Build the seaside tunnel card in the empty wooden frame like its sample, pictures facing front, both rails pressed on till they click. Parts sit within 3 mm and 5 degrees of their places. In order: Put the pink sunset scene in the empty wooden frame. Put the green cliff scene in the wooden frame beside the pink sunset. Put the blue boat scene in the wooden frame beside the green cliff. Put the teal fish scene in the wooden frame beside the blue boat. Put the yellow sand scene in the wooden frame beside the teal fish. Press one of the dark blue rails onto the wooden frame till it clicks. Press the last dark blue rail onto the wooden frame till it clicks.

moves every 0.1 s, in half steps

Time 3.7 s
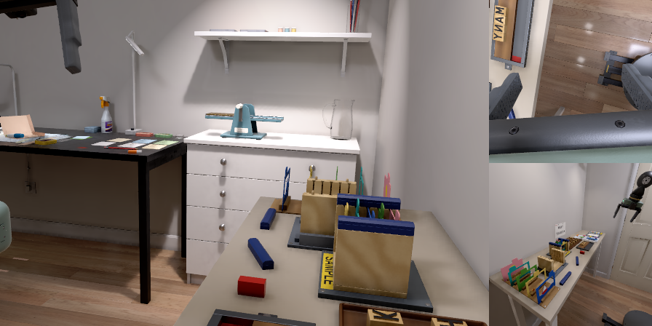C511 R444502358521593470402519491110e348428405

hold
B505500500
B516500500
B531500500
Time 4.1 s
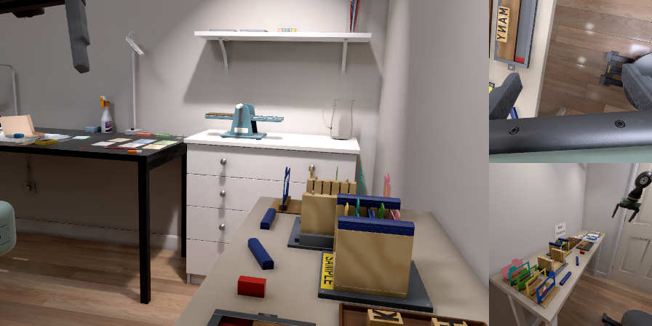C511 R448502357521593470402519491110e351428405

B544500500
B553500501
B556500501
B554500500
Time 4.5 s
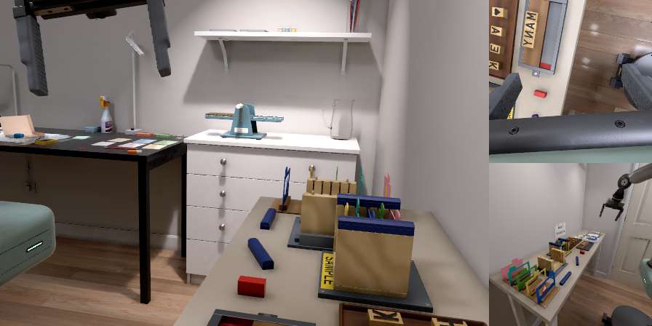C511 R471503353521593470402519490110e372428400

B547500500
B535500500
B519500500
hold
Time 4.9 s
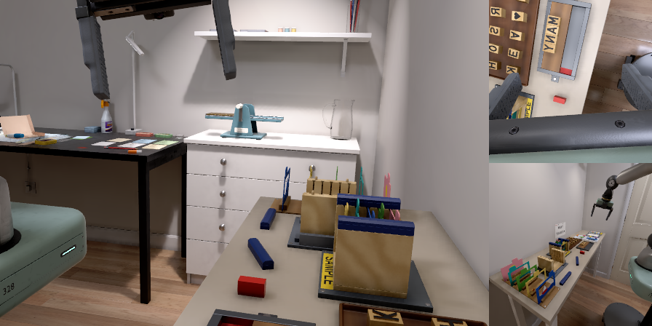C511 R485503350520593470402518490110e388428397

hold
hold
hold
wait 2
R500502500
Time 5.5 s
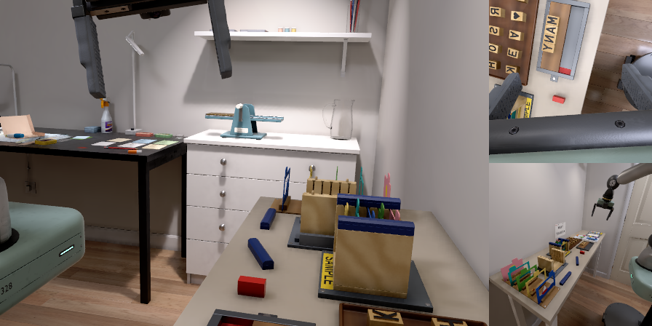C511 R484503350521593470402519490110e388428397

Re504486498
Re507474498
Re507470498
R500500500e507476498
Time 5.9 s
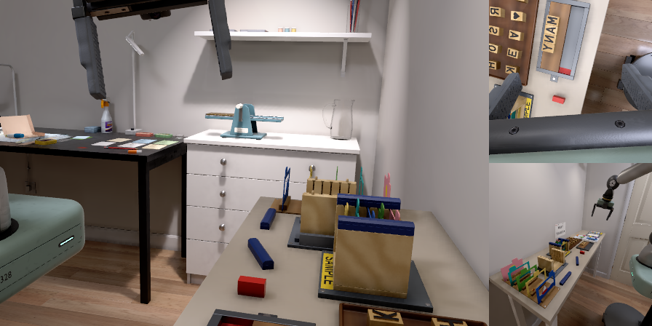C511 R484503350521593470402519490110e389424397

Re503484500
hold
hold
R504500507503506497460
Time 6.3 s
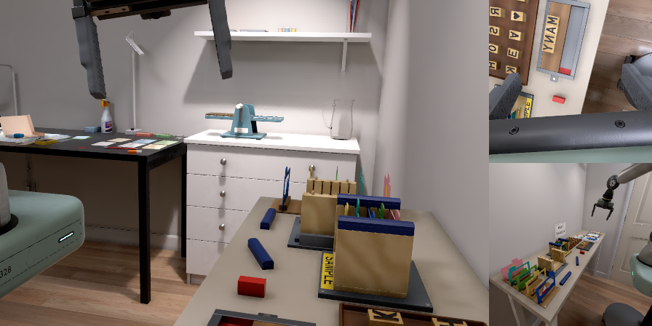C511 R484503351521593470402519491110e390422397

R513502515505512494460
R528506529511522491460
R538510541517532488500
R547512552521540484500
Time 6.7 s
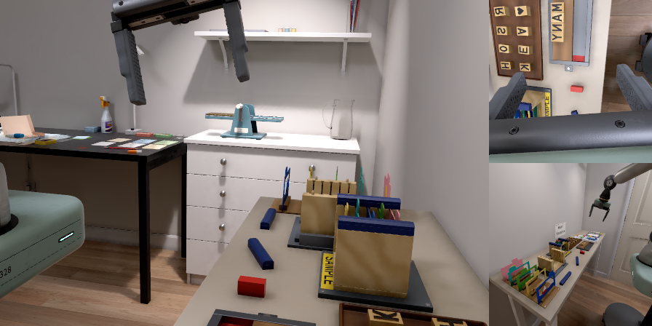C511 R490504358523594475404526513083e393422397

R551510556522546479460
R554512559523548481460
R554512559525548482460
R553512558525548482500
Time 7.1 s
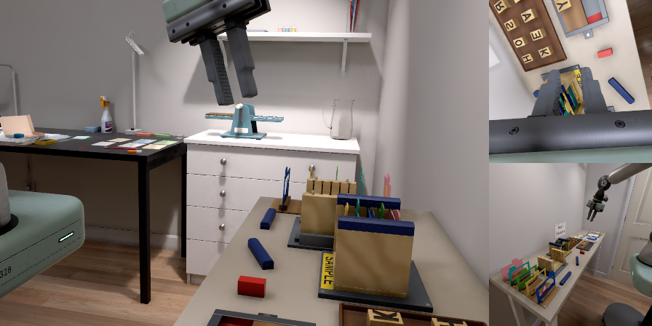C511 R501506369528594481418533546022e400422396

R552512559526548484500
R553512560528546485500
R554512559529546486500
R553512558531546490500
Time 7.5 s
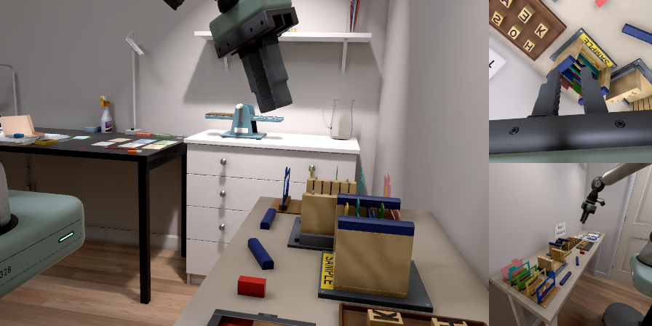C511 R514509384533594491448526581022e409422396

R553510558532546492500
R552510559532546495500
R550512558534546496500
R552514559534546499500
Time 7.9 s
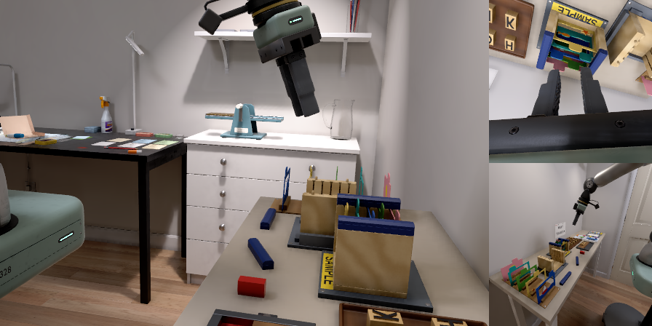C511 R526512397535593502481505598022e419424395

R550512558531546502500
R550510561531544505500
R550510558531544507500
R549512556531546510500
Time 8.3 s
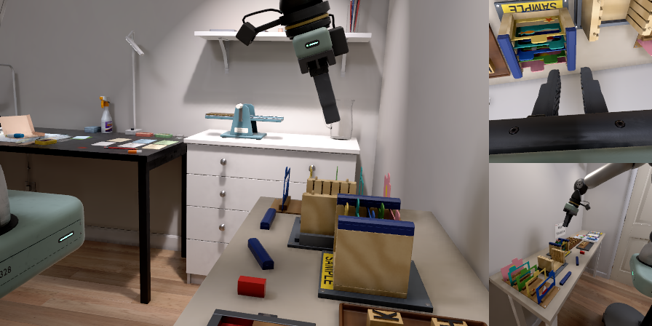C511 R537515410533593512516481597022e431427397

R547512558532546513500
R547512558532544516500
R549512556530544517500
R549512556528544520500
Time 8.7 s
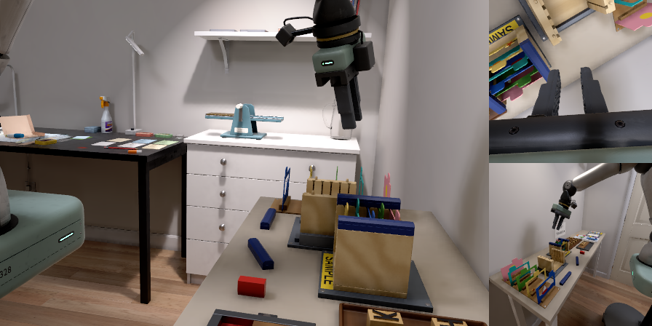C511 R546517421528593522547466582022e444433399

R547512558526544522500
R549512559526544522500
R549510559526544522500
R547510558525544523500
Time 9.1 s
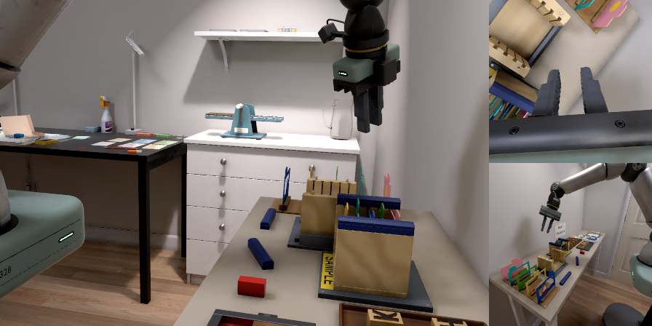C511 R558520435521592533579464549022e457442403

R547512558523544525500
R549512559522544526500
R550512558522544526500
R546518556521544528500
